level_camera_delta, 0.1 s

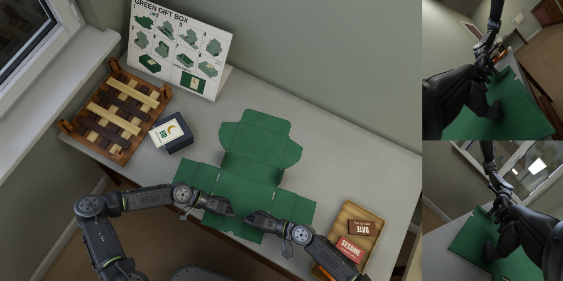R 137 1297 207, -46 87 18, -81 -50 31, 27, tips 13 12 90, 13 67 92, 5 37 63, -8 34 56, -18 33 50. L 58 1294 236, 47 87 -13, -83 49 26, 26, tips 13 -13 90, 13 -68 91, 5 -37 62, -8 -34 56, -18 -33 50. Base. Camera 1316, 0 93 38, 100 0 0

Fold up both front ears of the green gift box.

R499503501500500501502t500499500i500500500m501500499r500499499l500500500 L501506499499500498506t501507500i500500500m500500499r500500500l500500500 B500500500
